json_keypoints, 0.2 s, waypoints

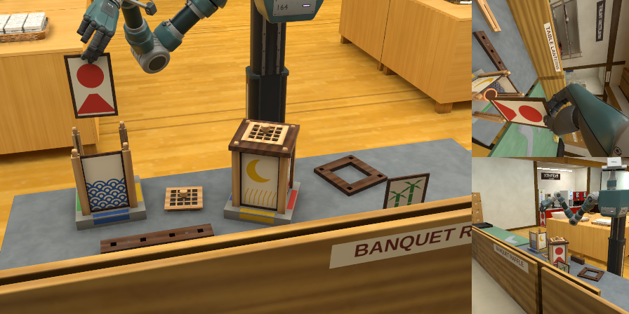R 334 -586 405, 7 -60 -79, 100 6 5, 0, tips 15 38 124, 23 54 125, 6 53 125, -10 43 56, -22 42 51. Base. Camera 1522 -503 800, -83 20 -51, 23 97 0
{"arm": {"points": [325.5, -513.8, 499.9, 324.1, -587.0, 404.2, 344.4, -585.7, 405.1], "thumb": [15.1, 37.9, 123.6], "index": [23.3, 53.7, 125.4], "middle": [5.5, 52.8, 125.3], "ring": [-10.1, 43.1, 55.7], "little": [-22.1, 41.6, 50.7]}, "base": [0.0, 0.0, 0.000]}

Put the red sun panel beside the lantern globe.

{"arm": {"points": [325.5, -514.0, 488.7, 324.0, -587.3, 393.2, 344.0, -586.1, 394.1], "thumb": [16.1, 46.8, 120.7], "index": [22.5, 49.8, 124.1], "middle": [6.2, 49.1, 123.2], "ring": [-10.4, 42.5, 56.0], "little": [-21.8, 41.6, 50.7]}}
